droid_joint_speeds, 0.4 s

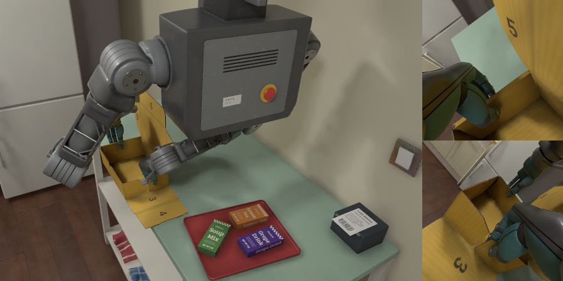R joints 26 -2 -104 94 -19 -102 85, 230 138 46, 18 -19 -97, 97 20 14, 0, tips 10 40 123, 21 52 126, 5 52 124, -13 50 122. L joints 11 32 -34 104 24 -71 35, 472 171 63, -23 -8 -97, -97 8 22, 13, tips 16 -36 122, 21 -64 124, 4 -65 123, -12 -66 121. Torso joints 615. Base. Camera -738 481 865, 73 -43 -53, -48 -87 5

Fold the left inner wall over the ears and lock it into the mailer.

[0.00, 0.00, 0.00, 0.00, 0.00, 0.00, 0.00, 1.00, 0.000, 0.000, 0.000, 0.000, 0.000, 0.000, 0.000, 0.000, 0.000, 0.000, 0.000, 0.000, 0.00, 0.00, 0.00, 0.00, 0.00, 0.00, 0.00, 0.74, 0.001, 0.020, 0.004, 0.000, -0.010, 0.002, 0.000, -0.007, 0.000, 0.000, 0.000, 0.000, 0.000, 0.000, 0.000, 0.000]
